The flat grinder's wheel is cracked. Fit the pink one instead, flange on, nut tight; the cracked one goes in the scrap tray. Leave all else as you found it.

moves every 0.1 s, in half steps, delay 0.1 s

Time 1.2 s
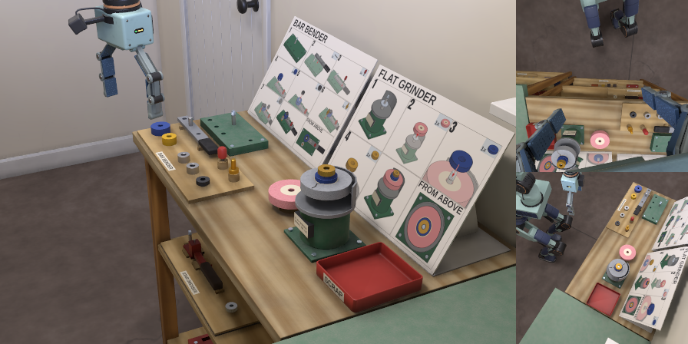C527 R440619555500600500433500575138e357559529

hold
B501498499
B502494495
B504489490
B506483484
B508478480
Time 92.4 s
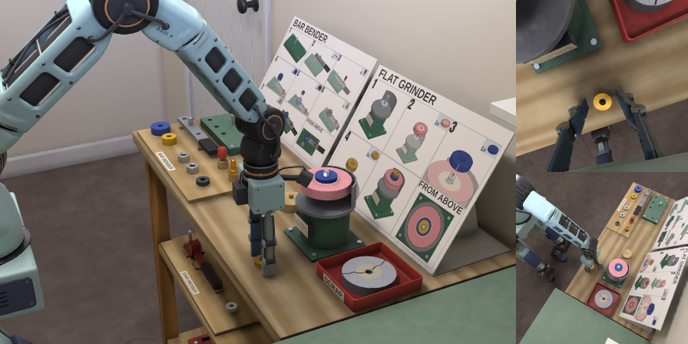C527 R499688534500600500531500405058e452553499

hold
hold
hold
hold
hold
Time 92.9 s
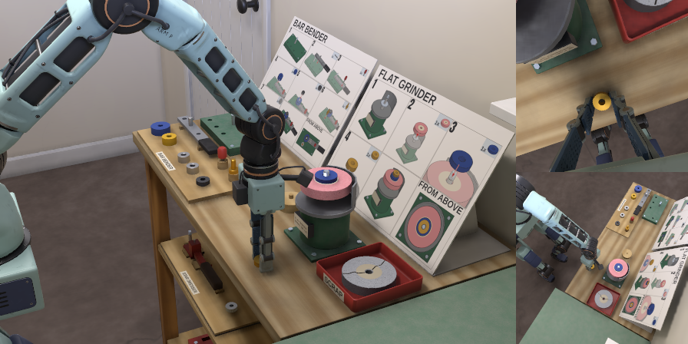C527 R499688534500600500531500405032e452553499

R500496500
R500476500
R500448500
R498424499500498500500
R500410500500496500500
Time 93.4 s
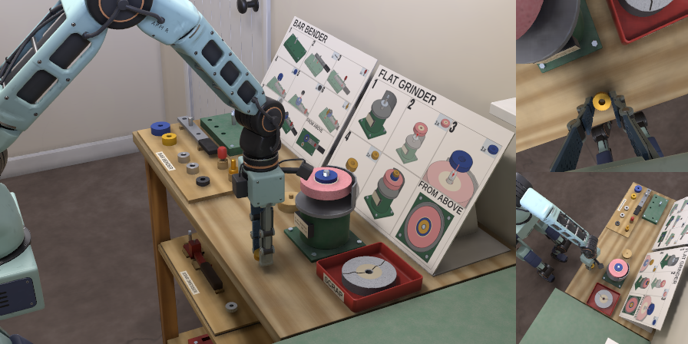C527 R499680534500600500531500405031e446548497

R500400500499496502500
R503398499499496502500
R511398506502494501500
R522404516502494501500
R545424530499494502500
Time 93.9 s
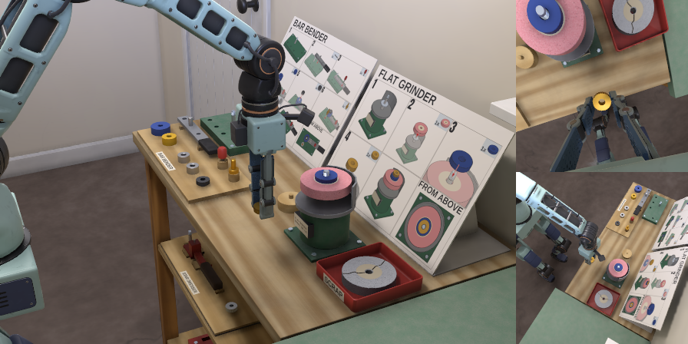C527 R501653535501600501536500407031e435539494

R565446545499492502500
R579474554499492502500
R584492558500494500500
R586502558501494498500
R579508554501494496500
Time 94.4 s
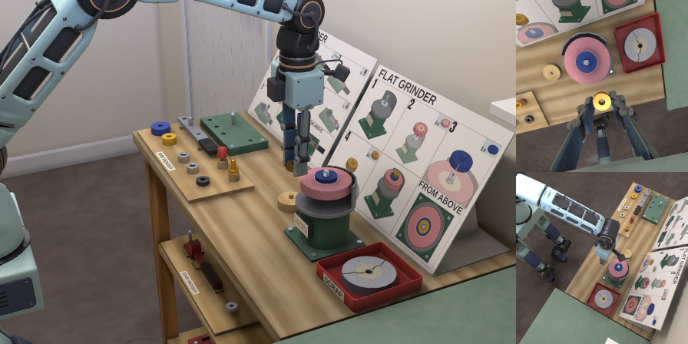C527 R520643548499600500542501409031e452553503

R557516538
R532526523501498498500
R514518509
hold
R500500500
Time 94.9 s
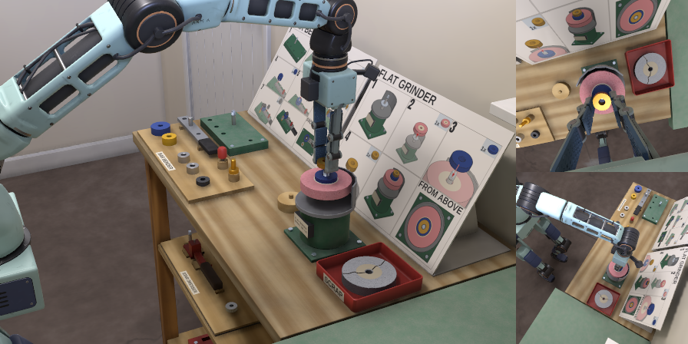C527 R531647556500600500544500410031e458563508

hold
R500502500
R500504500
R500508500
R500512500
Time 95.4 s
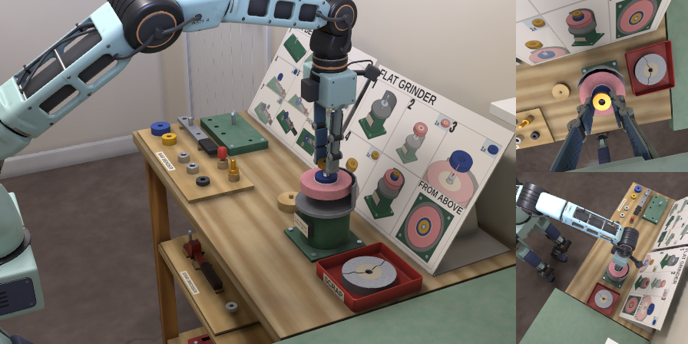C527 R531647556500600500544500410031e458563508

R500512500
R499506502
R499504502498504499500
R499504502500530500500
R499504502500560500500
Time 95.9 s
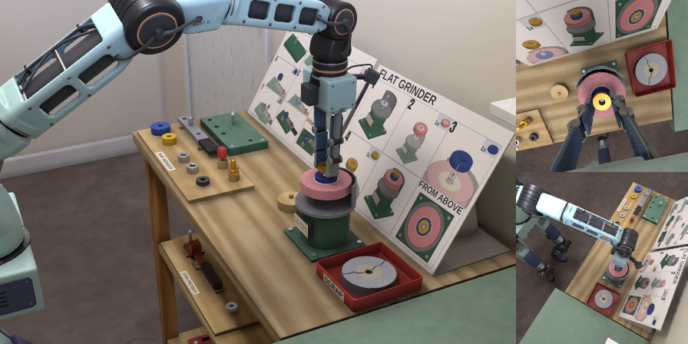C527 R531649555500600500540500408031e458563508

R499504502500586500500
R500504500500602500500
R500504500499608502500
R500504500499612502500
R500504500500612500500
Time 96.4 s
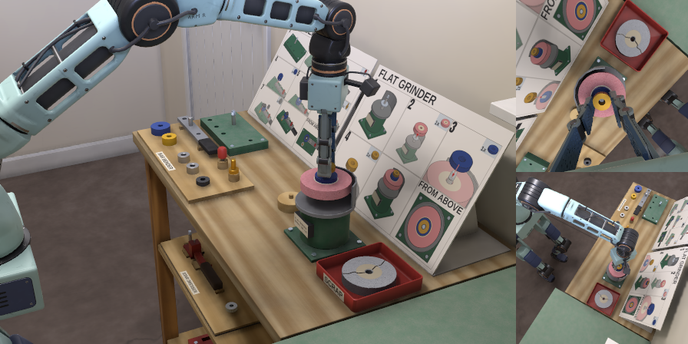C527 R531649556500600500455500411031e456561513

R500504500500610500500
R500504500499610502500
R500504500499612502500
R498504499499610502500
R498504499499612502500
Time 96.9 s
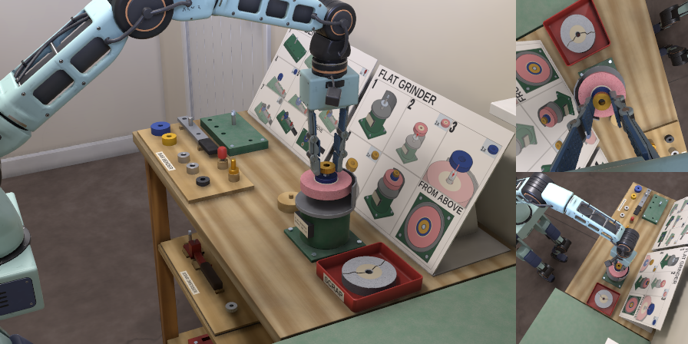C527 R531649556500600500400500494031e453560518

R498504499499610502500e489500528
R498504499499610502500
R498504499499610502500
R498504499499610502500
R498504499501612503500
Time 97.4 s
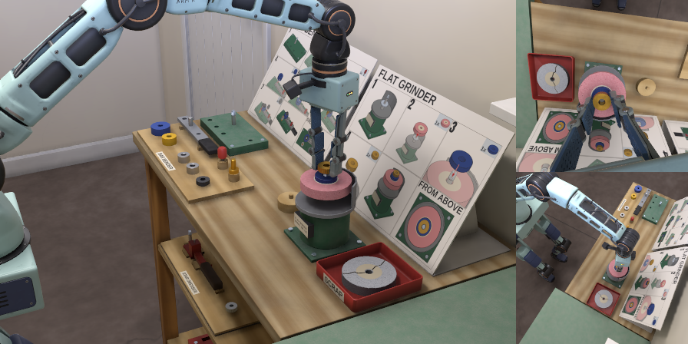C527 R531649556501600500444500583031e451561525

R498504499501610503500
R497504501499610502500
R497504501500612500500
R497504501500610500500
R497504501501612503500
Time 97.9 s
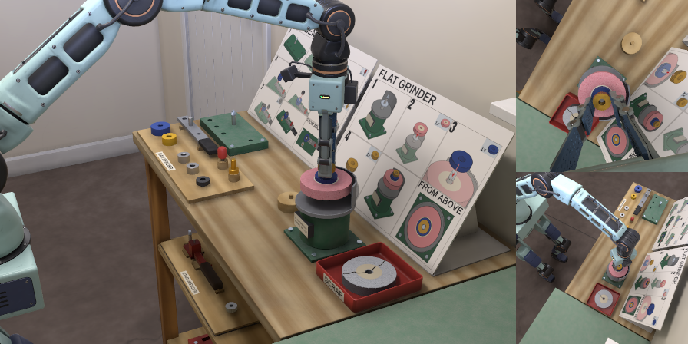C527 R531649555501600500544500590031e448562530

R497504501502610501500
R497504501500612500500
R497504501499610502500
R499504502499610502500
R499504502499610502500
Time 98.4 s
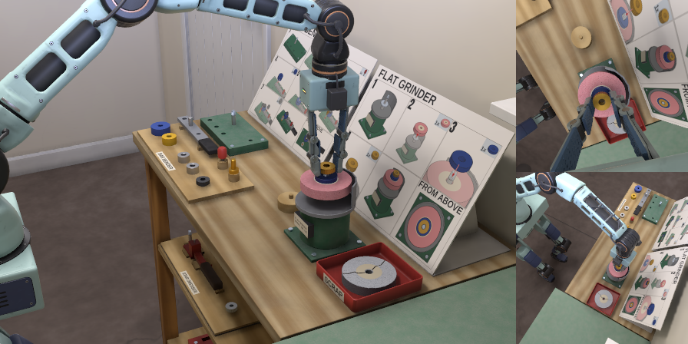C527 R531649555500600500600500508031e447563535

R499504502499612502500
R499504502500612500500
R499504502500608500500
R499504502499594502500e495518522
R499504502500574500500
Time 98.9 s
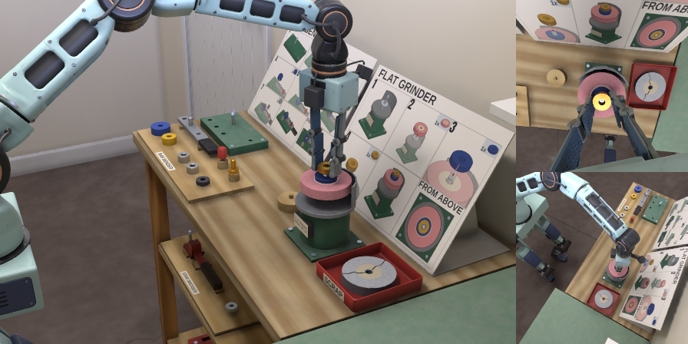C527 R531649555500600500558500419031e445566540

R499504502500544500500
hold
hold
R500504500502502501512
hold
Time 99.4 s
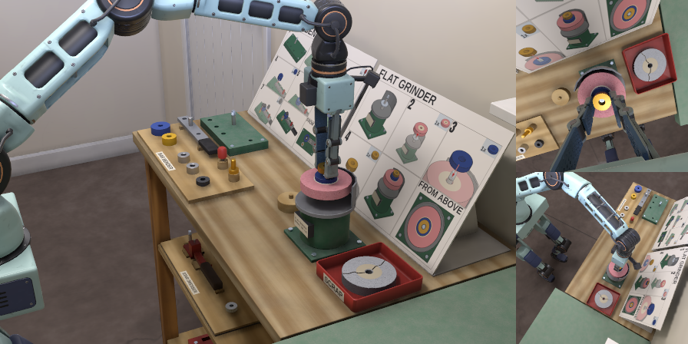C527 R531649556501600500535500406032e445567541

R500502500500500500500
hold
R500500500500494500500
R500500500500470500500
R500498500500440500500
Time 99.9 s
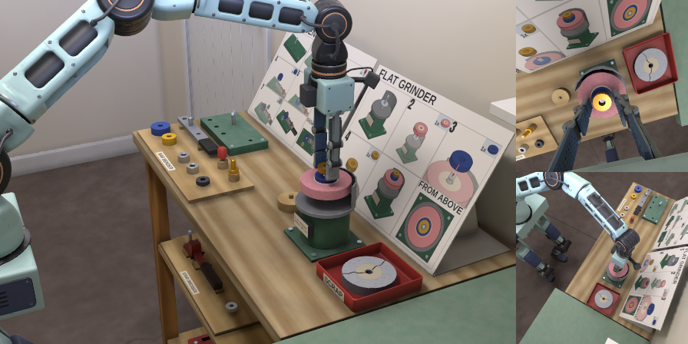C527 R531650556500600500539500408044e445567541

R500498500500414500500
R500500500500400500500
R502500501500394500500
R500498500501390498500
R500500500501390498500
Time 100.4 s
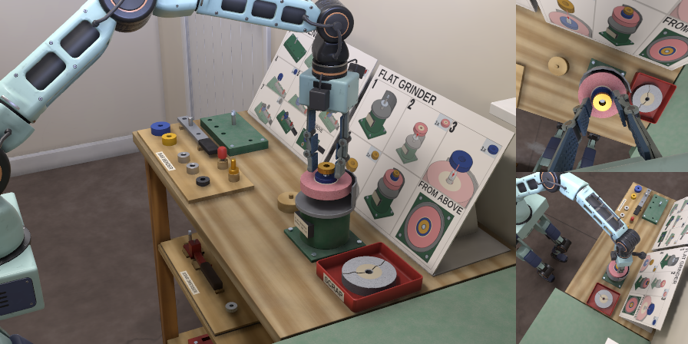C527 R531649556500600500596500471043e446564536

R500500500500390500500
R500500500500392500500
R500500500500392500500
R500498500500392500500
R500500500500392500500
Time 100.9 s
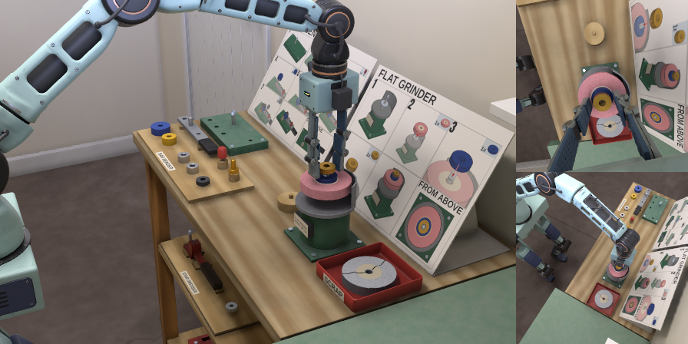C527 R531649556500600500573500568043e449562530

R500500500501392498500
R500498500501392498500
R500498500500392500500
R500502500500392500500
R500502500500392500500e506498487
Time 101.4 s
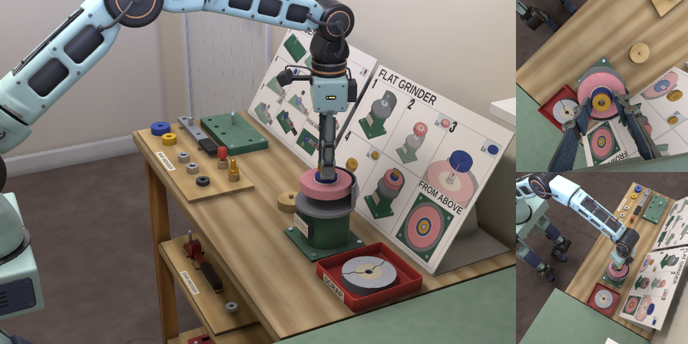C527 R531649556500600500479500598044e450561524

R500500500500392500500
R500500500500392500500
R500500500500390500500
R500498500501392498500
R500498500501392498500
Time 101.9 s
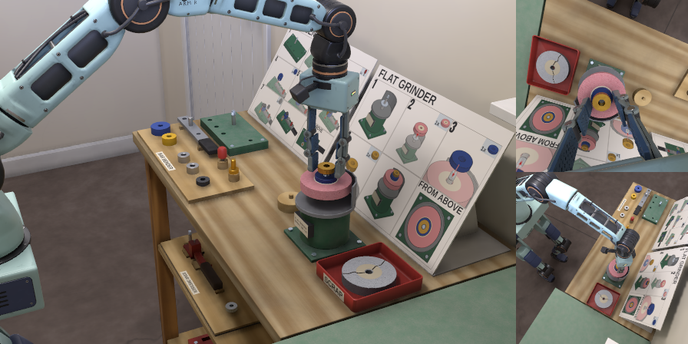C527 R531649556500600500405500531044e453560520

R500500500500392500500
R500500500500392500500
R500500500500392500500
R498500499501392498500
R500500500501392498500
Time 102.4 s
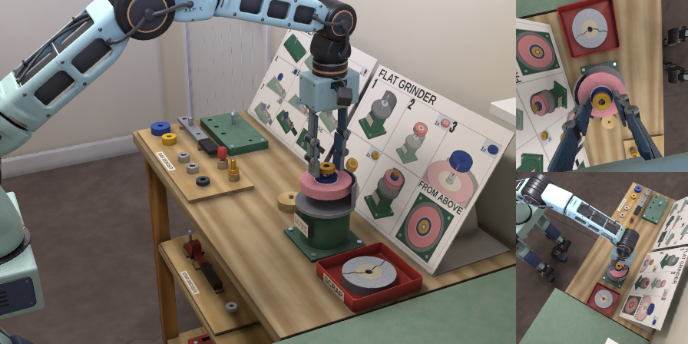C527 R531649556500600500425500434044e455561514

R500500500501392498500
R500500500500392500500
R500500500500394500500
R500500500500408500500
R500500500501426498500
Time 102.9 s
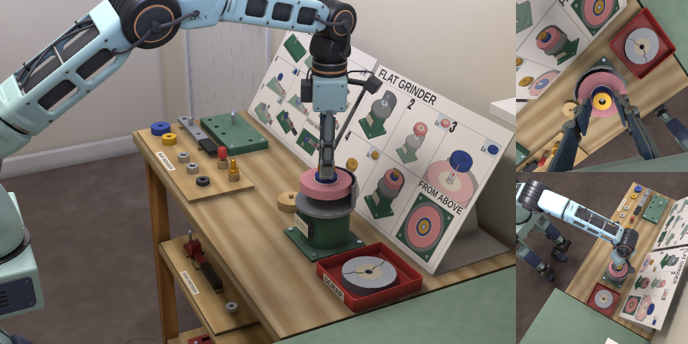C527 R531649556500600500515500401044e458562509

R500500500501458498500
R501500498500486500500
hold
hold
R499500502500500500478
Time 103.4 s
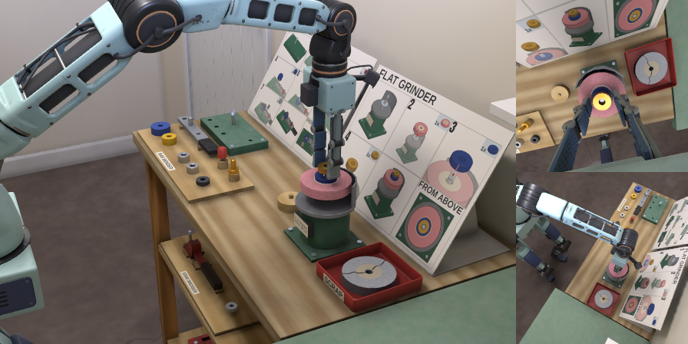C527 R531649556500600500541500409044e458563508

hold
R500500500
hold
hold
hold
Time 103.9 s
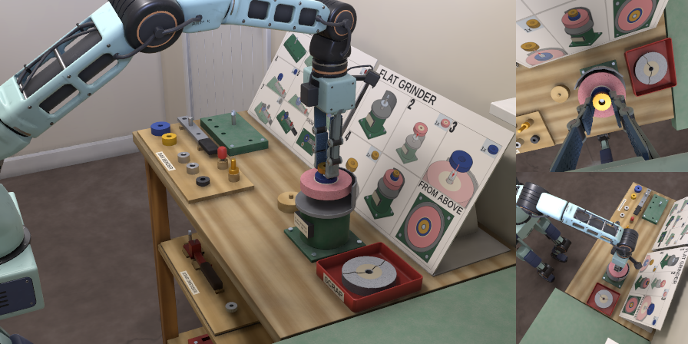C527 R531649555500600500541500409032e458563508

R499500502500506500500
R499500502500532500500
R499500502500560500500
R499500502500584500500
R499500502500602500500
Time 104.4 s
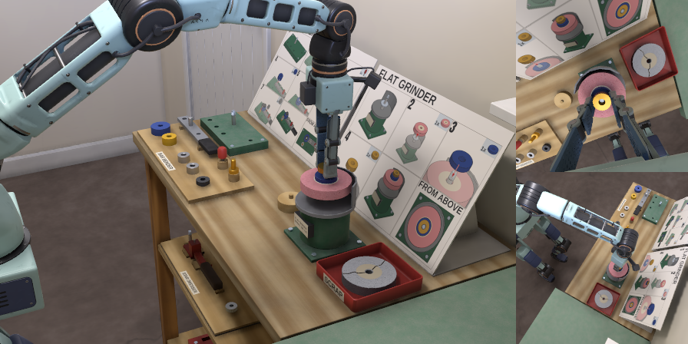C527 R531649556500600500510500401031e457562510

R499500502500608500500
R499500502501610503500
R499500502501612503500
R497500501500610500500
R497500501500610500500
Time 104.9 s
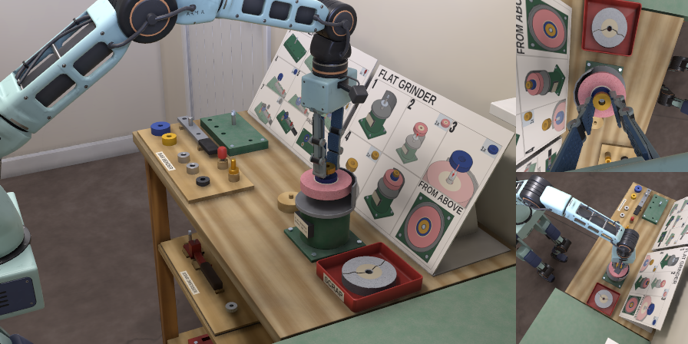C527 R531649556500600500420500440031e455560515

R497500501499608502500
R497500501499610502500
R497500501500610500500
R497500501499610502500
R497500501501608503500
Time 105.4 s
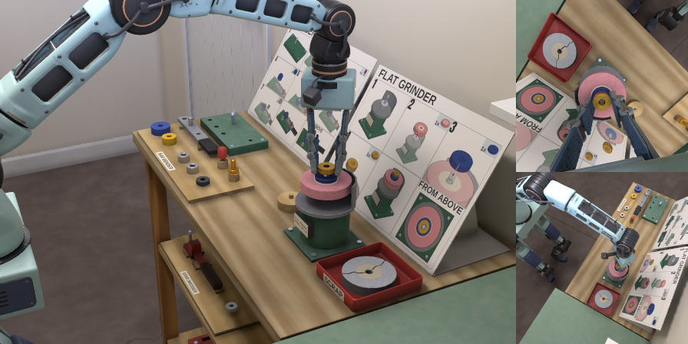C527 R531649556501600500408501539031e452560521

R497500501502608501500
R497500501501610503500
R497500501501610503500e491506527
R497500501501610503500
R497500501499610502500
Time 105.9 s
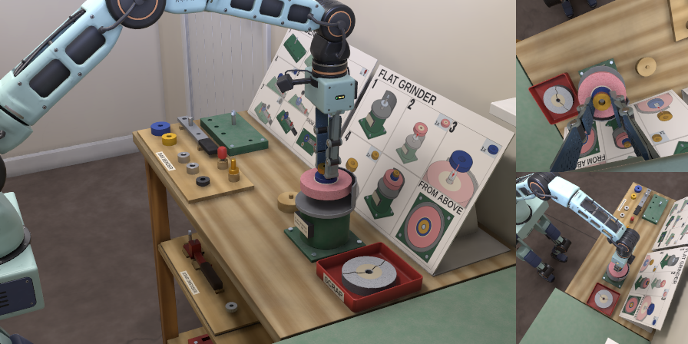C527 R531649556500600500487500599031e449561527

R497500501500608500500
R497500501502610501500
R497500501502610501500
R497500501502610501500
R497500501502610501500
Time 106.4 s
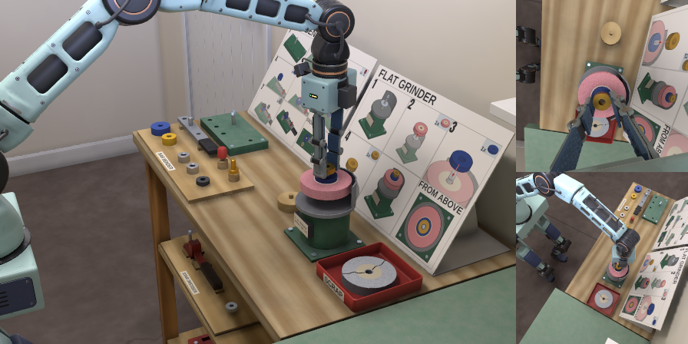C527 R531649555500600500579500561031e447562532

R497500501500608500500
R497500501500610500500
R497500501500610500500
R497500501500610500500
R497500501502610501500
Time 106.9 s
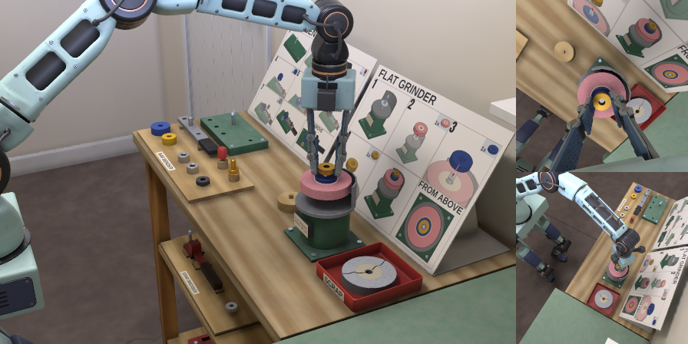C527 R531649555500600500593499463031e446565537

R497500501502608501500
R497500501499592502500
R497500501499574502500
R497500501500544500500
hold
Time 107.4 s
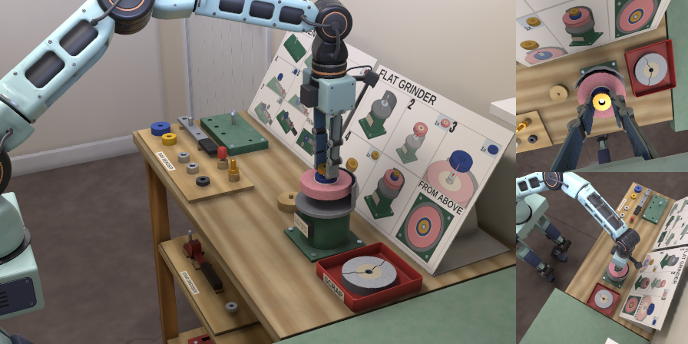C527 R531649556501600500534500406031e444567541

hold
hold
R497500501501500503513
hold
R499500502500498500500
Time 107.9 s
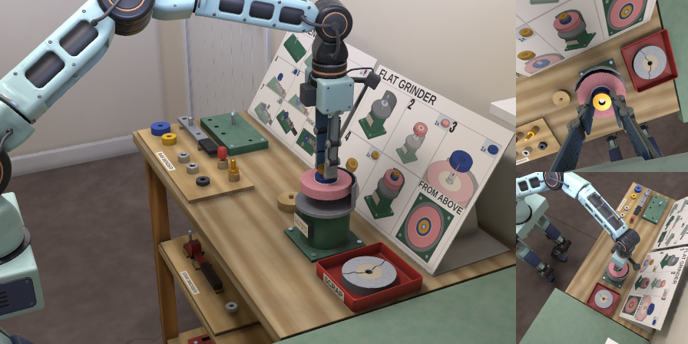C527 R530649556500600500531500405041e445567541

R501500498
R501500496500484500500
R501500498500456500500
R501500498500430500500
R500500500500410500500e503496491
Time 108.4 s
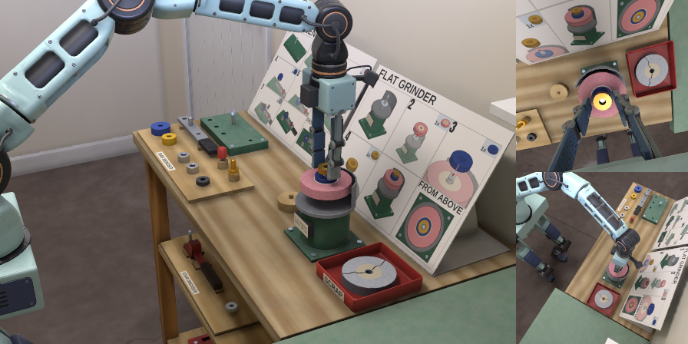C527 R530649556500600500559500419044e445566539

R500500500500402500500
R500500500500398500500
R500498500501396498500
R500500500501398498500
R500500500500398500500
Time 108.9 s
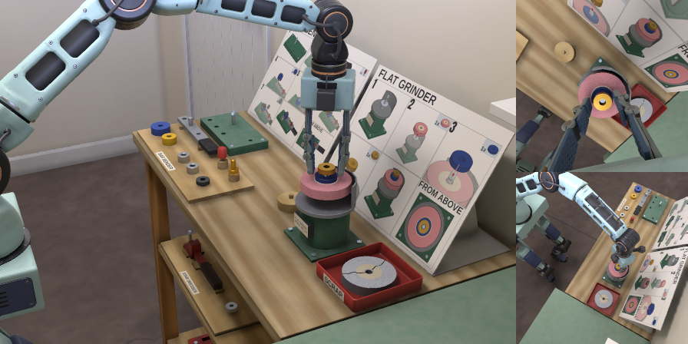C527 R530649556501600500600499501044e446563535

R500500500500396500500
R500500500500398500500
R500500500500398500500
R500500500500398500500
R500500500500398500500
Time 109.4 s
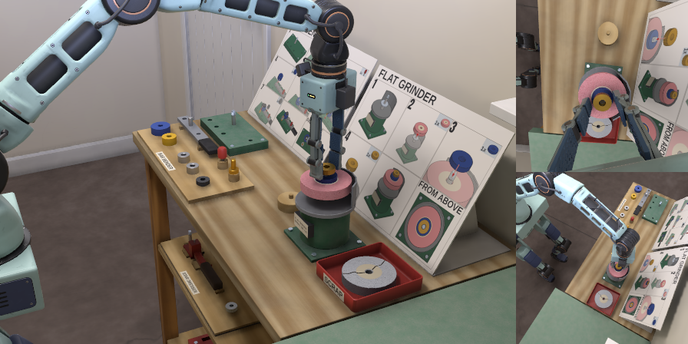C527 R531649556500600500554500584044e448562530

R500500500500396500500
R500500500500398500500
R500500500500398500500
R500500500500398500500
R500500500500398500500
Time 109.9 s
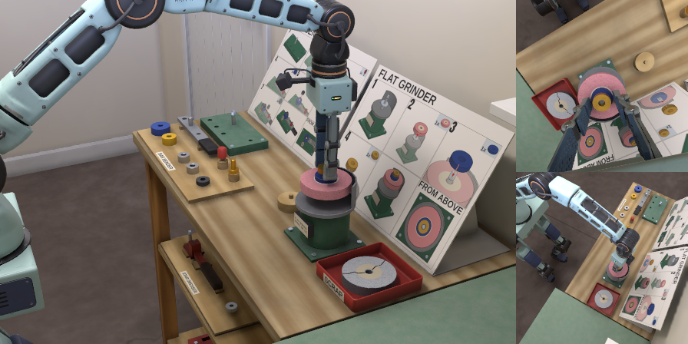C527 R531650556500600500459500591044e451561524

R500500500500400500500
R499500502500398500500
R500500500500396500500
R500500500500396500500
R500500500501396498500
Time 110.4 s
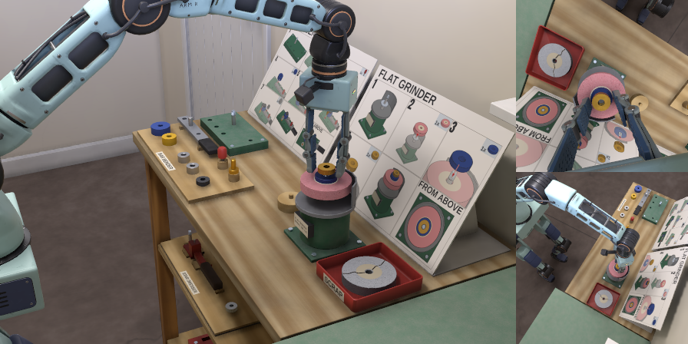C527 R530650556500600500402500517044e453561519

R500500500501398498500
R500498500500396500500
R500500500500398500500
R500502500500398500500
R500500500500398500500e506504489
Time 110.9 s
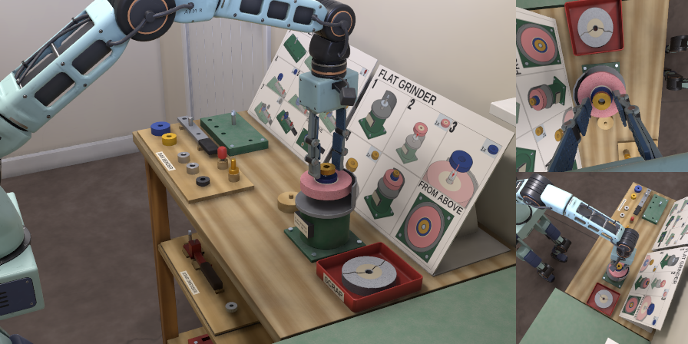C527 R531649556500600500431500428044e455561514

R500500500500398500500
R500500500500396500500
R500500500500396500500
R500500500501404498500
R500500500501420498500
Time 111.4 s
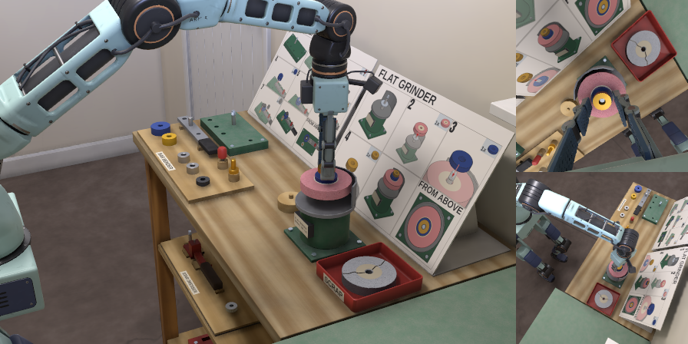C527 R531650556500600500519500402044e457562510

R500500500500446500500
R500500500500476500500
R500500500500494500500
hold
hold
